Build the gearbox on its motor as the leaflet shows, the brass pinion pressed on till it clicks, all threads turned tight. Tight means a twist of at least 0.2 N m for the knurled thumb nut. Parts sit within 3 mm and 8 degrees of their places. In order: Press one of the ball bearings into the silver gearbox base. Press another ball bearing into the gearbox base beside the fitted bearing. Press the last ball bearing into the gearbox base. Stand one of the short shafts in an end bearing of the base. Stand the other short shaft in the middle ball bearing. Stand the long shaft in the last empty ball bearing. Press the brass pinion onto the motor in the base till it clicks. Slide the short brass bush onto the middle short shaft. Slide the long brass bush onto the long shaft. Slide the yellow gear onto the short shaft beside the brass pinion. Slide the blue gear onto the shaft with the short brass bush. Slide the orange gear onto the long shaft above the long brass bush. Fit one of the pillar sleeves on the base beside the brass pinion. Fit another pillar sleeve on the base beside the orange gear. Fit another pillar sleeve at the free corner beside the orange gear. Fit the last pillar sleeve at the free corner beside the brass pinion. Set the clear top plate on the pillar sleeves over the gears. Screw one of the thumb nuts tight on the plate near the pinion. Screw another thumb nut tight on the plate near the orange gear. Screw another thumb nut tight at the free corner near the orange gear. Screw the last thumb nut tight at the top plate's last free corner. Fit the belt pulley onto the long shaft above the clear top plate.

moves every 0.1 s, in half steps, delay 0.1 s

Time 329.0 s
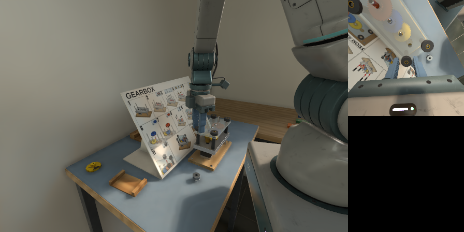C522 R519563378500600500547500412033e527434326

R500500500500374500500
R501500498500374500500
R500500500500374500500
R500500500499372502500
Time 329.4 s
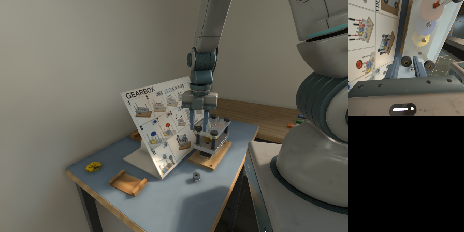C522 R519563378500600500598500481033e534431331

R500498500499372502500
R500498500500374500500
R500500500502374501500
R500500500500372500500
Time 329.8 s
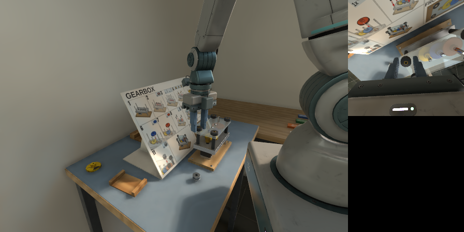C522 R519562378500600500576500565033e540430335

R502500501500372500500
R500500500500374500500
R501500498499374502500
R500500500499372502500
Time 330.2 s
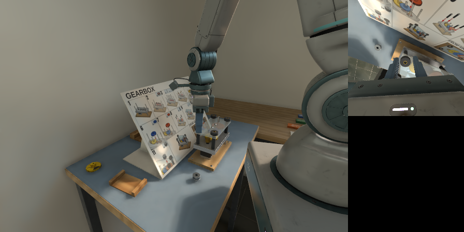C522 R519563378500600500496500600033e544430339

R500500500500372500500
R500500500500374500500
R500500500500374500500
R500500500499372502500
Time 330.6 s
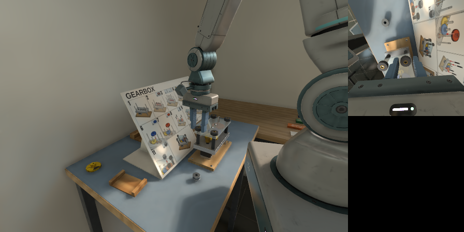C522 R519563378500600500420500560033e548429342

R500500500499376502500e513500509
R500500500500394500500
R500500500502416501500
R500500500500452500500
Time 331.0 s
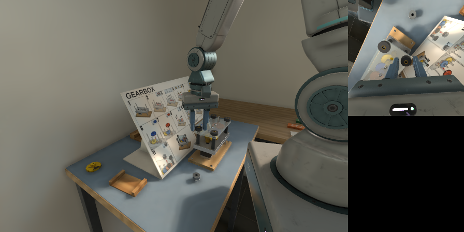C522 R519563378500600500402500479033e551430344

hold
hold
hold
R500500500500500500467
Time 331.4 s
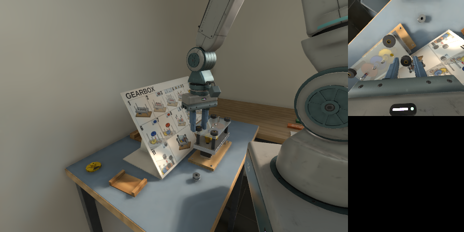C522 R519563378501600500409501459033e552430345

hold
hold
hold
R500500500500508500500
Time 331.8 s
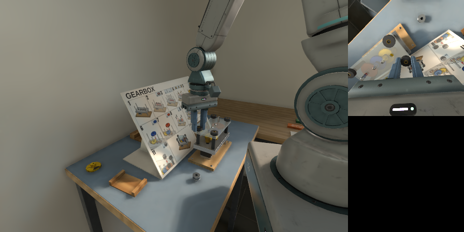C522 R519563378500600500409500459023e552430345

R500500500500536500500
R500500500500570500500
R500500500500600500500
R500500500500618500500
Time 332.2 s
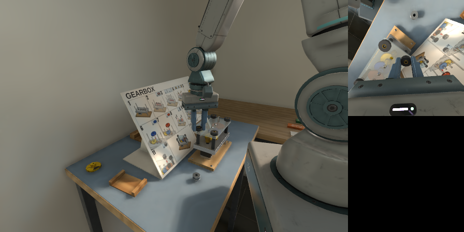C522 R519563378500600500400500491023e551430344

R500500500500624500500
R500500500501626498500
R500500500501628498500
R500500500501628498500
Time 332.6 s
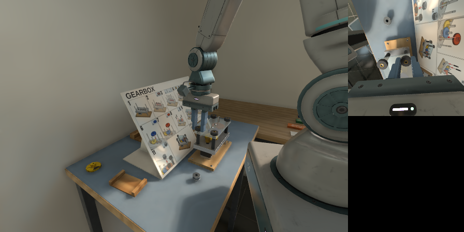C522 R519563378500600500429500570023e548429341

R499500502500628500500
R497500501500628500500
R497500501498628499500
R499500502498626499500
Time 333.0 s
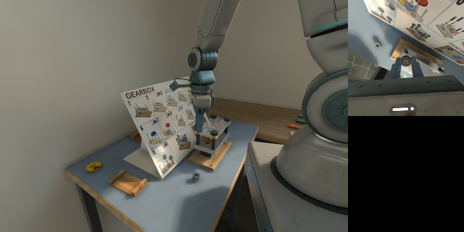C522 R519563378500600500511500599023e544430338

R499500502500626500500
R498500503500628500500
R498500503500628500500e468506480
R498500503498628499500
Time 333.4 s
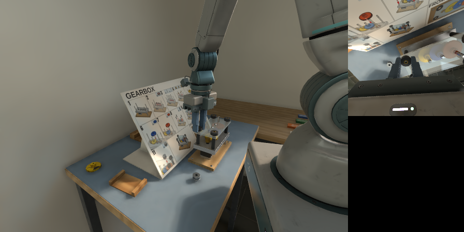C522 R519563378500600500585500553023e540430335

R498500503498628499500
R498500503501624498500
R500500504501608498500
R500500504501590498500
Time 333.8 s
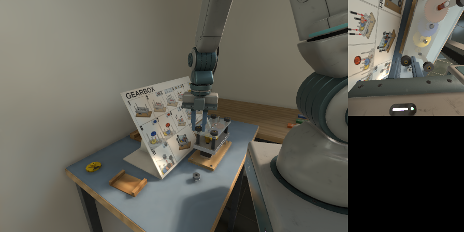C522 R519563378500600500595500469023e534431331

R500500504500574500500
R500500504500564500500
R501500503498560499500
R501500503498560499500
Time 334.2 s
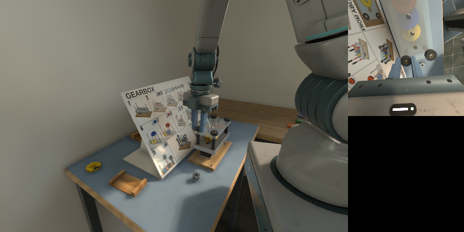C522 R519563378499600500568501426023e530433328

R501500503498558499500
R501500503498558499500
R501500503498560499500
R501500503498558499500
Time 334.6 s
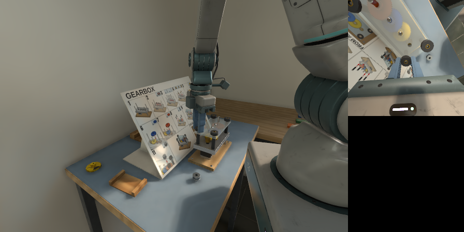C522 R519563378499600500532500405023e526434325

R501500503500544500500
R500500500500494500500
hold
hold
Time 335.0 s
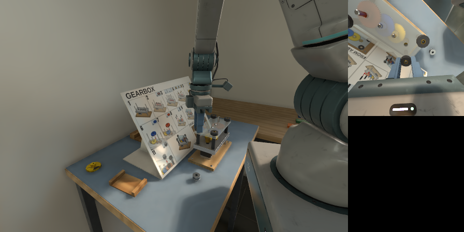C522 R519563378499600500518500402023e524435324

hold
hold
R502500501500496500512
hold
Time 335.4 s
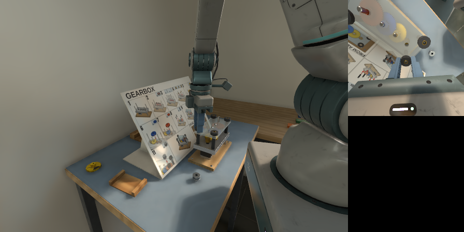C522 R519563378499600500519500402023e525435324

R500500500500498500500
hold
R500498500
R500482500500494500500
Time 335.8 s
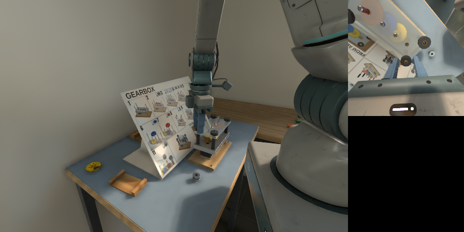C522 R518563378499600500520500402035e525435324

R499466497498486499507
R497460479497460498500
R495466459495432497500
R493488444495414497500
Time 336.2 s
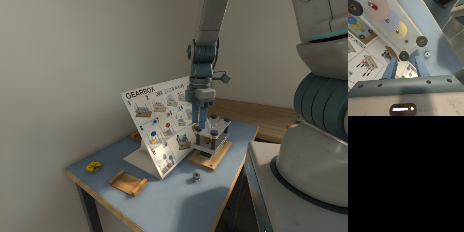C522 R518557375500600499539499408042e530432321

R493514436492408497500
R492534435491406499500
R491540440489406498500
R493546444488406500500
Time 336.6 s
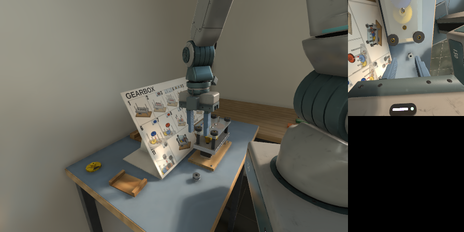C522 R516560363504600495587494450042e536429320

R493552451487406501500
R495560459488406504500
R497564467488406504500
R499564476485410505500
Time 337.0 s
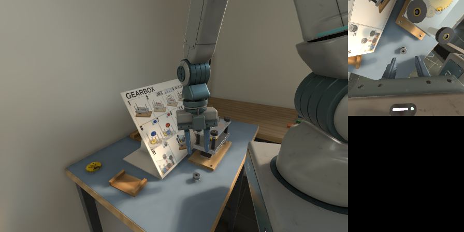C522 R515571353508599491599493515042e530432325

R499562483485416505500
R499550490488436504500
R500536496493458503500
R498520499496478502500
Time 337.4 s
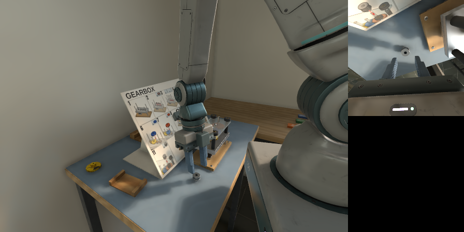C522 R515583350512598487578499563042e521439336

R500510500499490502500
hold
hold
hold
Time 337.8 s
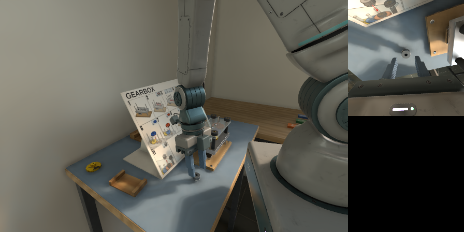C522 R515585350512599487573500568042e519441339

R502510501
R503522499
R503530499
R500528500
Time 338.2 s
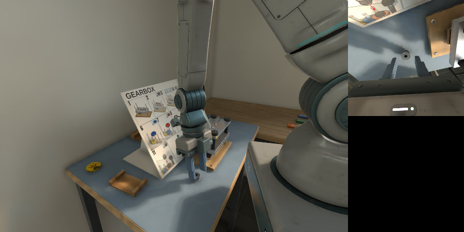C522 R515588350512599487573500568042e518443341

R500522500
R500514500
hold
R499502502500500500460
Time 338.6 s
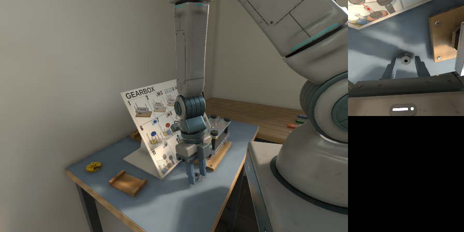C522 R515592350512598487573500568042e515447345

R500500500500500500460
R500500500500500500460
hold
R500496500
